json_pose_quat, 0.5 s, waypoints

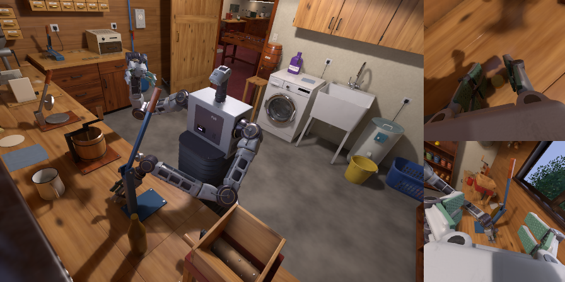R 359 -252 477, 39 90 -19, 91 -34 23, 112. L 665 -82 30, 63 -32 -71, -45 -89 0, 46. Camera 948 634 908, -66 -46 -59, -64 76 12
{"right": {"position": [0.359, -0.252, 0.477], "rotation": [0.284, -0.590, -0.497, -0.569], "gripper": 0.112}, "left": {"position": [0.665, -0.082, 0.030], "rotation": [0.089, 0.898, -0.215, 0.373], "gripper": 0.046}}

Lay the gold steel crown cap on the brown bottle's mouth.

{"right": {"position": [0.360, -0.252, 0.477], "rotation": [0.283, -0.590, -0.498, -0.569]}, "left": {"position": [0.665, -0.082, 0.032], "rotation": [0.091, 0.899, -0.214, 0.370], "gripper": 0.025}}
